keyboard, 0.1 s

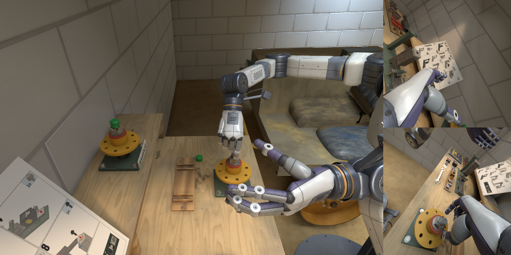R 123 507 600, 0 100 -1, -16 -1 -99, 26, tips 6 18 123, 17 74 125, 6 44 66, -10 41 58, -21 40 53. L 87 288 302, -84 -15 51, 53 -15 83, 96, tips 15 12 123, 21 -106 124, 4 -106 125, -13 -107 122, -28 -104 102. Base. Camera 658, -2 56 83, 100 4 0

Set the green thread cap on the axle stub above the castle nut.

R> d1 r7 thumb 1 1 0 middle 0 0 3 ring 0 0 -1
